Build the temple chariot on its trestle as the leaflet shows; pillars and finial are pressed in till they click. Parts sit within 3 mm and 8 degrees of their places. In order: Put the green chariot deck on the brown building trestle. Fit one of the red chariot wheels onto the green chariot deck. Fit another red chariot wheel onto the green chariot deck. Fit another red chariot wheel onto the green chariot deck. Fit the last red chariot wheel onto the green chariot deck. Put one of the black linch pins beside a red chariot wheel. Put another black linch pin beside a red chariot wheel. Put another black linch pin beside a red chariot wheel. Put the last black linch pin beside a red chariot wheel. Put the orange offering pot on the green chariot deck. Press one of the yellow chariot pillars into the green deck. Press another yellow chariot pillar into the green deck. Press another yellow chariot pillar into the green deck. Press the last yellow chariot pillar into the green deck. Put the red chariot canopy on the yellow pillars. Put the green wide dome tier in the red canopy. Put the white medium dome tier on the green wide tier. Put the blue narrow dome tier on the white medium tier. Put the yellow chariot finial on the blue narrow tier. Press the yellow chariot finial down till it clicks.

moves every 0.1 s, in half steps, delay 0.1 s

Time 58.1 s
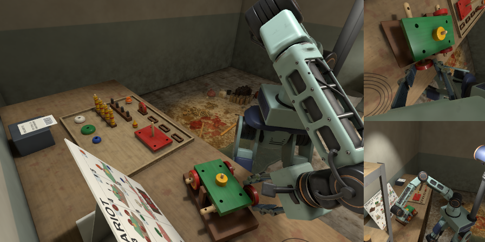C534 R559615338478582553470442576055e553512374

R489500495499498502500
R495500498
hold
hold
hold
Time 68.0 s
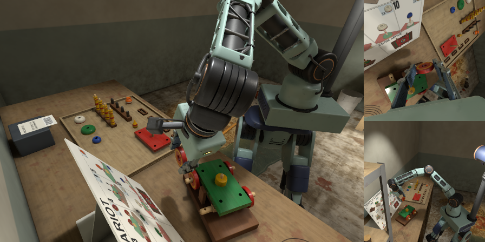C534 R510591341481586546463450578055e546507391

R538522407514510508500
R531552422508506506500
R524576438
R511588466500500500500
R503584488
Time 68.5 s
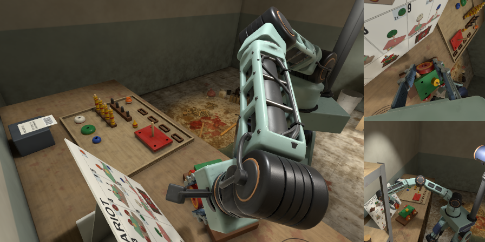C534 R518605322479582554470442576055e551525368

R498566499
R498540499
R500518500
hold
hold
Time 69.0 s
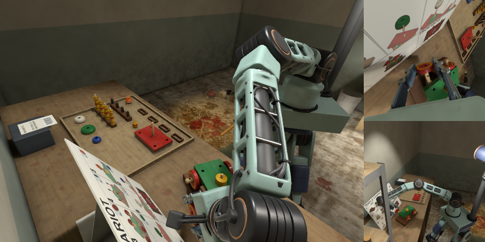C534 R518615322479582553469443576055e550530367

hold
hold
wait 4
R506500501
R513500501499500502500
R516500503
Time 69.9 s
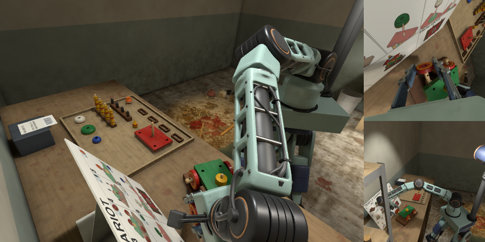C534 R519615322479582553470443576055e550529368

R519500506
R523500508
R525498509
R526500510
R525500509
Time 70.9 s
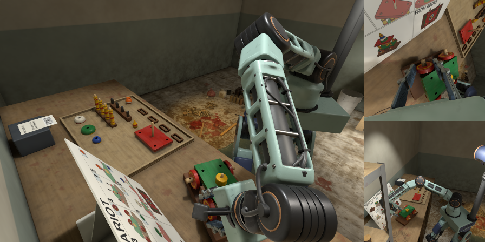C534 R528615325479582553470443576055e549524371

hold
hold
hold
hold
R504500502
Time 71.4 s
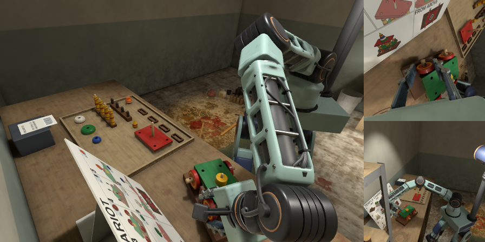C534 R528615325479582553470443576055e549524371

hold
R504500502
hold
R500500500502498501500
hold
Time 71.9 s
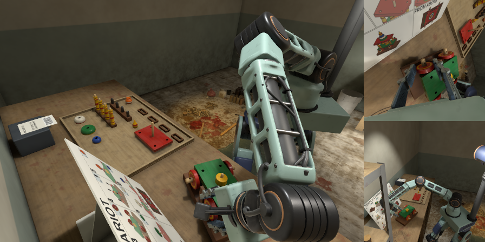C534 R529615326478582553469443576055e549524371

R500500500500500500500
hold
hold
R500500500500500500510
hold
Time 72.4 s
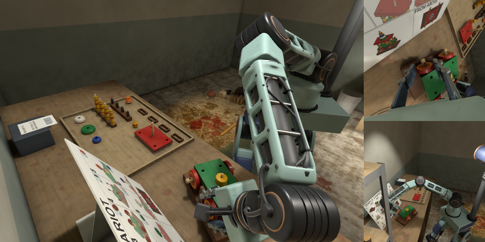C534 R529615326478582553469443576055e549524371

hold
hold
R501492494
R501476483
R500450480
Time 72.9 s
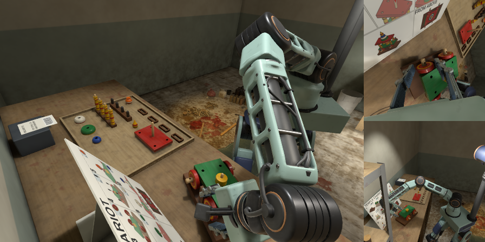C534 R529613324478582553469443576065e550524370

R494422489
R486418516498498499500
R473434549495496498500
R464460576488492492463
R461482586479486488500
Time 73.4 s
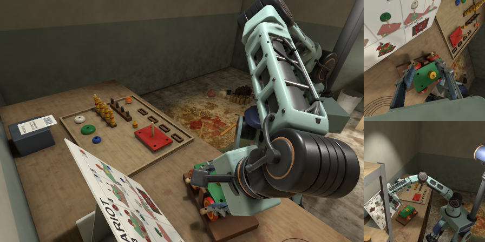C534 R524596329478584550467446577065e550514376

R460496589478484486500
R457504595480486486500
R455508598480486486500
R454508602479486488500
R454508602481488489500
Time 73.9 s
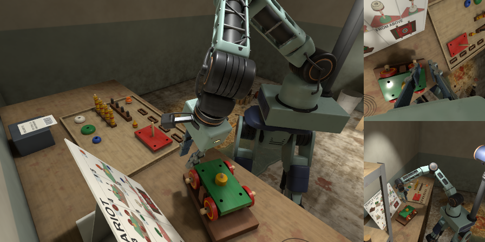C534 R513596354485594529450467580028e543501412

R453508604482488487500
R454508602482486487500
R453508604482486487500
R456506601482488487500
R460506594483488490500
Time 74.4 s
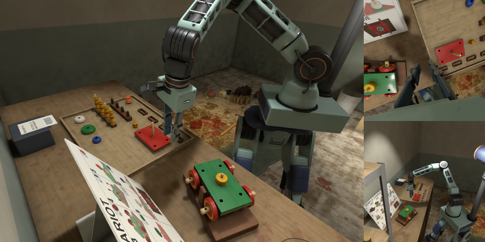C534 R499599384495600508436491577028e546502451

R467506577486490492500
R478504549492494494500
R488504526497496497500
R496502509
hold
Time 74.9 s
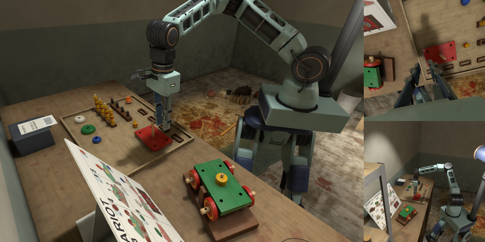C534 R493600395500600500432500573028e548507462

R500500500
hold
B499499500
B496495500
B491489500
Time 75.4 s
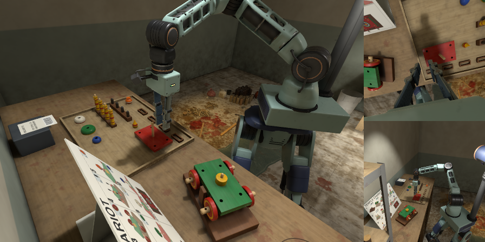C534 R493600396500600500432500573028e547507462

B485483500
B481478500
B478474500
B474470500
B471467501
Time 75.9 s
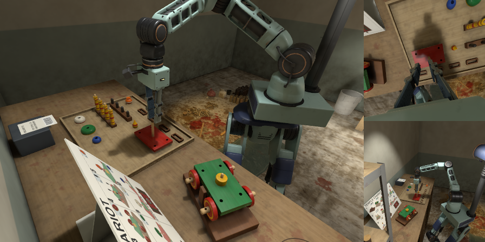C534 R482600408500600500432500573028e537507475

B470466500
B470465500
B470464500
B469464500
B471466500
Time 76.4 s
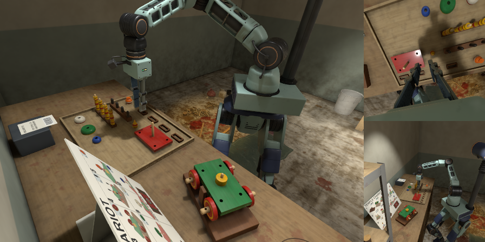C534 R467600425500600500432500573028e523507490

B474470500
B477473500
B480477500
B484482500
B489487500
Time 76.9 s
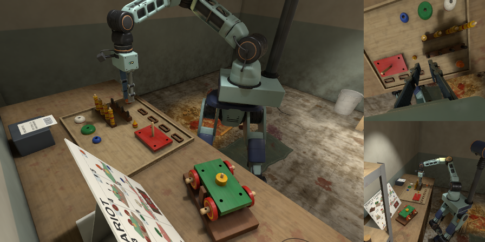C534 R453600442500600500432500573028e508507508

B494493500
hold
hold
R500514500 B500500500
R498532504
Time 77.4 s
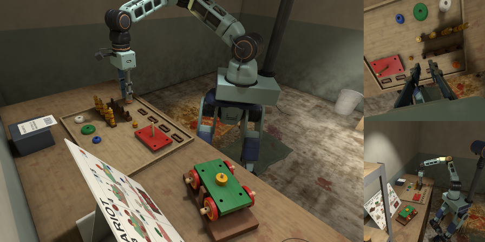C534 R451601443500600500432500573028e506507510

R499550506
R500558504
R500548504
R501530503
R500512500
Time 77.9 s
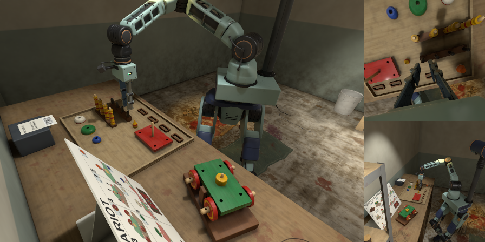C534 R451612445500600500432500573028e503512510

hold
R500500500
hold
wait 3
R503510499499502502500
R503520497
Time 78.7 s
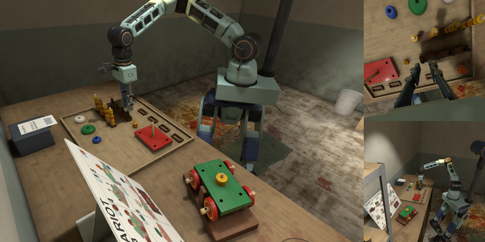C534 R451614445500600500432500574028e503513510

R503528497
R501530498
R501524498
R500512500
R500506500
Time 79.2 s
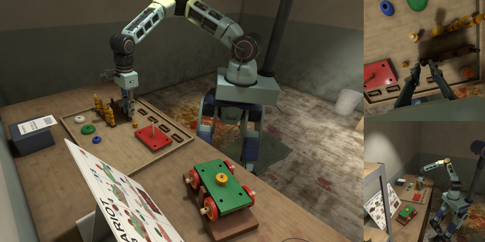C534 R452620444499600500432500574028e501515510

hold
hold
R499500502500500500472
hold
R500500500
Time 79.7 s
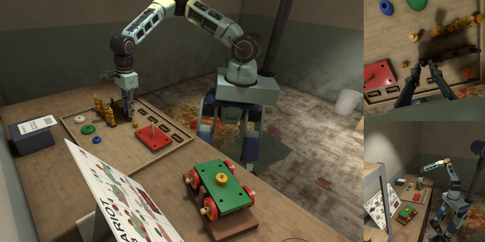C534 R452621444499600500432500574017e501515510

hold
hold
hold
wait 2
R502480501
R505456498
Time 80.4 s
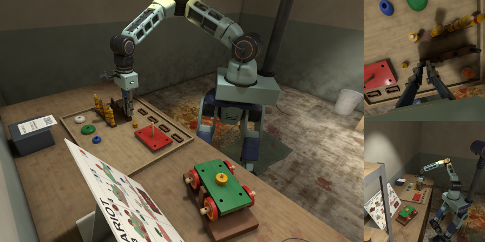C534 R452619444499600500432500574012e502515510

R518434484
R537424466
R561438448501506498500
R575464435501510498500e511464476
R581482427500510500500
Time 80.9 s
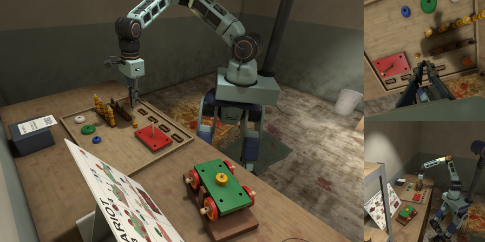C534 R464603434499600500435499576012e507503507

R584488426498510499500
R584492426498510499500
R584494426499510497500
R587492425499510497500
R587492425498508499500
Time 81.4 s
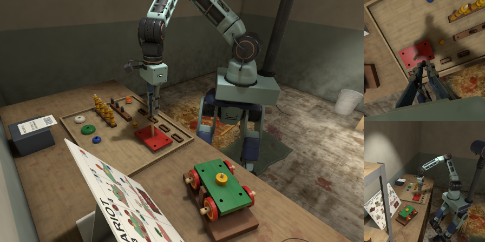C534 R485601417499600500442499582012e508496497

R586492427498508499500e499484445
R586492427498508499500
R583492428498508499500
R586492427499510497500
R584492426499510497500
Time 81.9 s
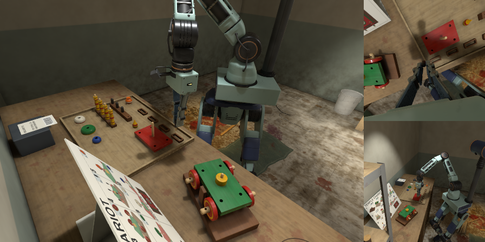C534 R509599398499600500449499586012e509490480

R584492426498508499500e507494426
R587492425498508499500e509496423
R586492427498510499500e513496423
R586494427498512499500
R584498431498514499500
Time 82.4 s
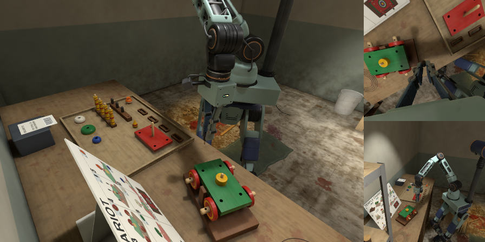C534 R533597379499600500458499591012e513487458

R578508434498510499500
R566518442
R541526464
R516526485
R501516498
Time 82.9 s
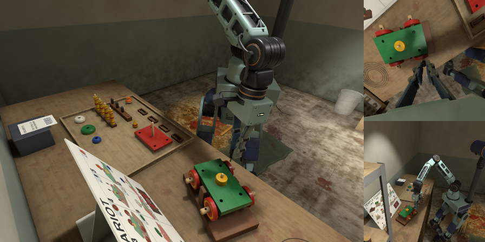C534 R549601365498600500463499593012e518491437

R500506500
hold
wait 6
R501502498
R503504497
R506508496
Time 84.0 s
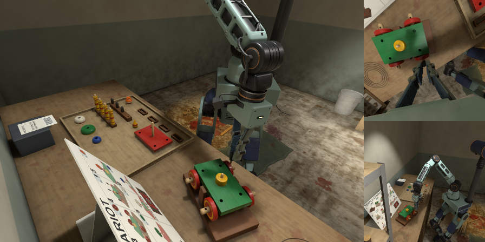C534 R550602365499600500463499593012e518491437

R503510497
R501510498
R500510500
R500512500
R500512500
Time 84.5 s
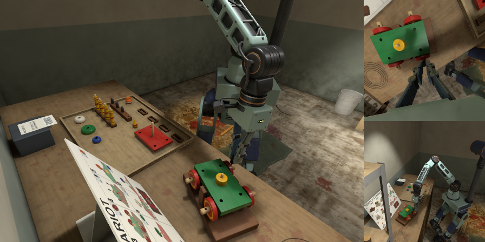C534 R550605364498600500463499593012e518492435

R500512500
R500512500
R500512500
R500510500
R500508500
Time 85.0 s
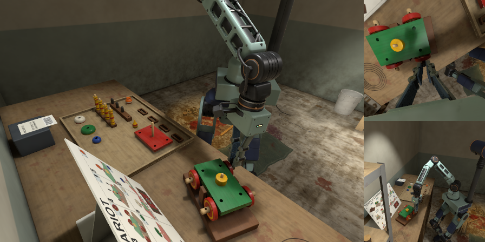C534 R550608364499600500463499593012e517494433

R500506500
hold
hold
R500500500498500499516
hold
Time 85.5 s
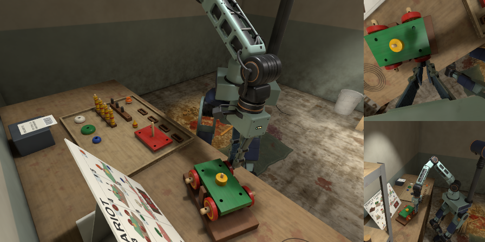C534 R550609364498600500463499593012e517494433

R500500500
hold
R500494500
R500476500
R492460507
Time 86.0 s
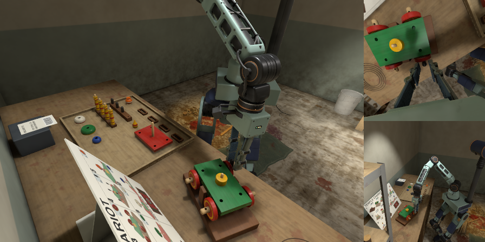C534 R550608365499600499463500593029e517493435

R467452529
R439460552503498499500
R420476565503492499500e475490585
R416496569502488501500e472498586
R412504572502488501500
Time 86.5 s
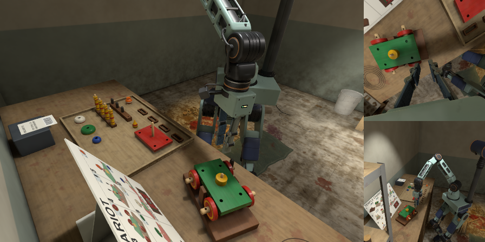C534 R539599373499600500461500592029e515488449

R414504573502490501500
R412506574502492501500
R412506572500492500500
R414506573502492501500
R414504573502492501500
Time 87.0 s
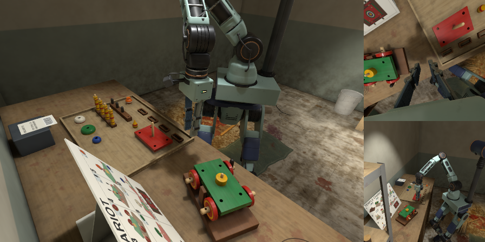C534 R513600394500600499451501587029e509490476

R415504571502492501500e491520568
R414504573502492501500
R414504573502492501500
R414504573502492501500
R412506572502492501500
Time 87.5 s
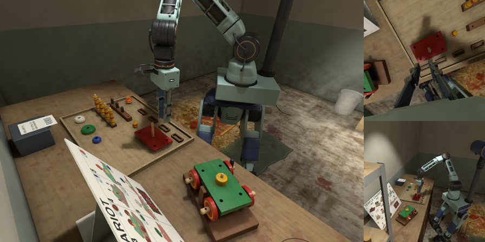C534 R489601413501600499445501583029e508495494

R412506574502492501500
R417504572502492501500
R417504572502492501500e494532541
R414504573502492501500
R414506573500492500500
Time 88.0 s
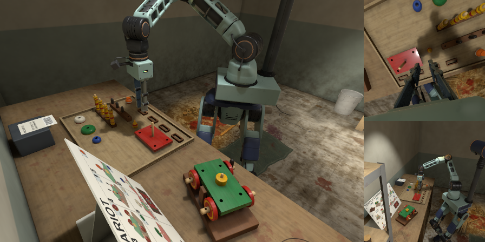C534 R465603432501600500438501579029e506504506

R415510571500490500500
R420518569501490503500
R429532560501492503500
R444540545
R469540525
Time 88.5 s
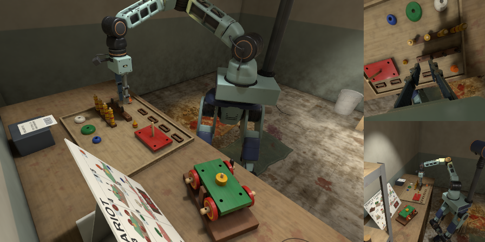C534 R445607448501600499432501573029e503512510

R490530507
R500516500
hold
hold
hold
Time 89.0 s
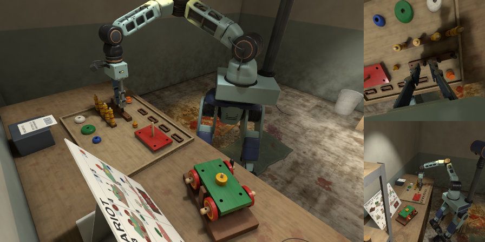C534 R441614451501600500432501573029e501516511

hold
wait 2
R499510497500502500500
R499520497
R499528497
R498530499502500501500
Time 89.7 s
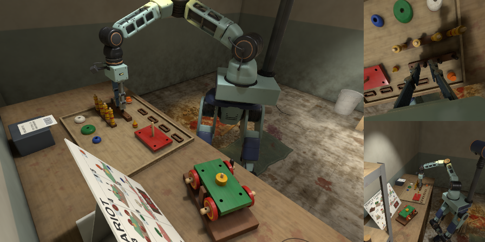C534 R441617451501600500432501574029e500518510

R500524500
R500512500
R500504500
hold
R500500500499500502472
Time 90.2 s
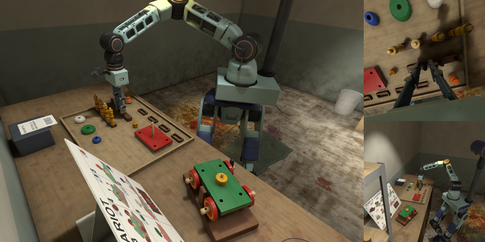C534 R441621451500600501432500574029e499519510

hold
hold
hold
hold
hold
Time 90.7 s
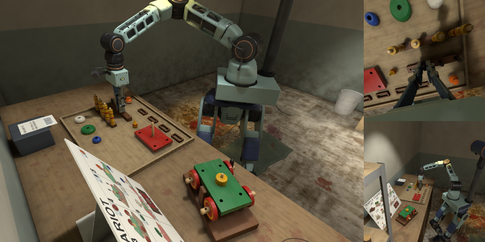C534 R441620451500600500432500574013e500519510

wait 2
R500482500
R503460497
R516442479
R531438457501502498500
R546456433501506498500
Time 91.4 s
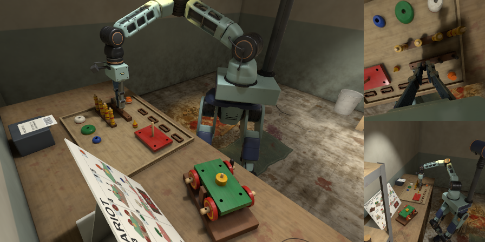C534 R443611448499600500433500574012e502512509

R557478418501510498500e497478468
R562490407500510500500e493482462
R562492407498510499500
R564492408498510499500
R564492408498510499500
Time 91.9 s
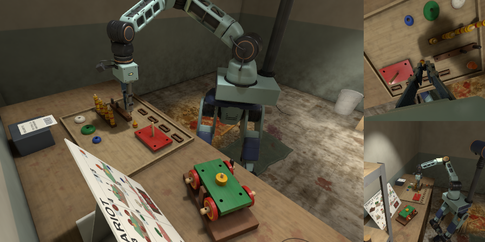C534 R459606426500600501439499580012e501506497

R564490406498510499500
R563490410498508499500
R561490409498508499500
R563492410498510499500
R563492410498510499500
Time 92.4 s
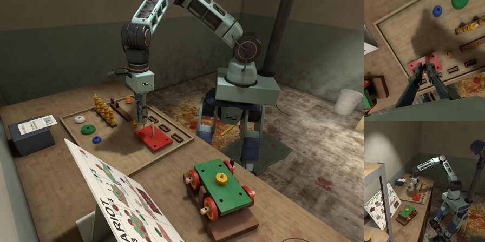C534 R477603402500600500447499585012e500502480

R564490408498508499500
R563490410498508499500
R563492410498510499500
R563492410498510499500
R564490408498508499500e505510421
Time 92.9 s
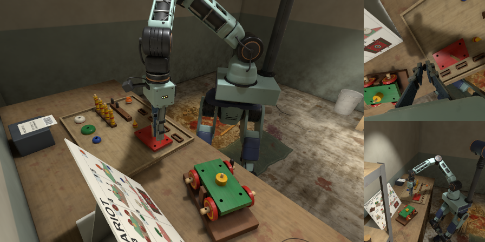C534 R495601378500600500455500589012e501501459

R562490412500508500500
R561492414498510499500
R558496416498508499500
R551502426498508499500
R532514453
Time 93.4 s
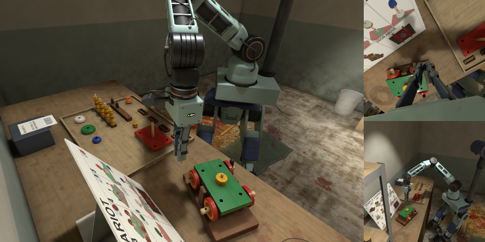C534 R512599355500600501462499592012e506504438

R514520480
R502514495
hold
hold
hold
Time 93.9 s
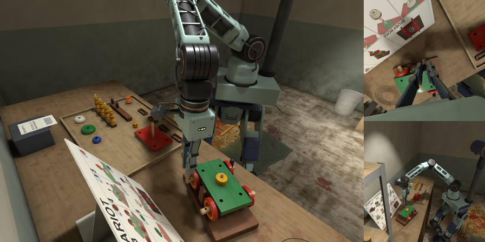C534 R515602350500600500463500593012e506506435

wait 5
R500502500
R501506498
R502508496
R502510496
R500512500
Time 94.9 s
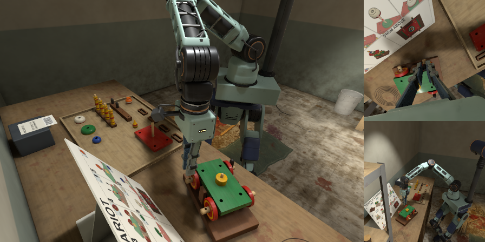C534 R515604350500600500463500593012e506507434

R499512502
R498510499
R498510499
R500512500
R500512500
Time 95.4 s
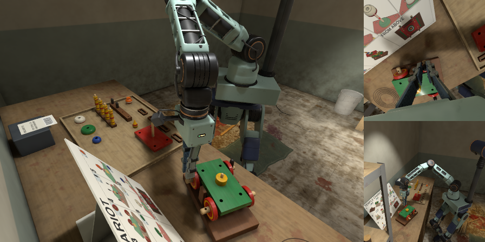C534 R515606350500600500463500593012e506508434

R500512500
R500510500
R500508500
hold
hold
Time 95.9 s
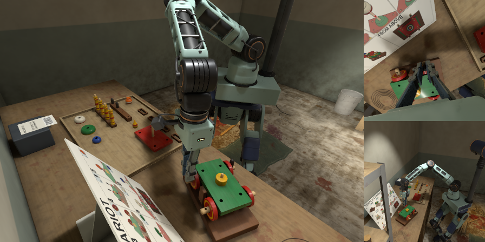C534 R515609350500600500463500593012e505509433

hold
R500500500500500500516
hold
hold
hold
hold
